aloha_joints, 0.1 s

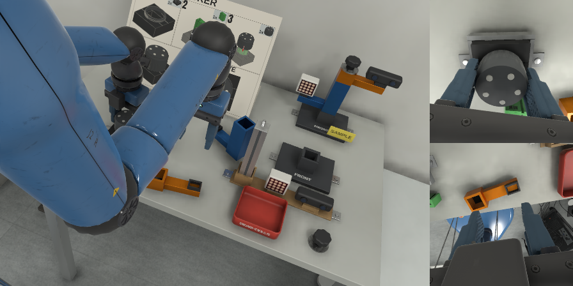R joints -1 11 96 0 -107 -6, 503 -205 965, 0 0 -100, 12 -99 0, 52. L joints -25 30 46 0 -77 -160, 548 -1 853, 0 0 -100, -8 -100 0, 59. Torso joints 815. Base. Camera -24 -408 1529, 67 20 -71, 44 -88 17
[-0.433, 0.532, 0.806, 0.000, -1.338, -2.791, 0.63, -0.023, 0.199, 1.669, 0.002, -1.869, -0.097, 0.56, 0.815, 0.000, 0.000, 0.000]

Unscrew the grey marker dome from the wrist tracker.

[-0.435, 0.534, 0.801, 0.001, -1.336, -2.336, 0.53, -0.023, 0.200, 1.668, 0.002, -1.869, -0.097, 0.56, 0.815, 0.000, 0.000, 0.000]
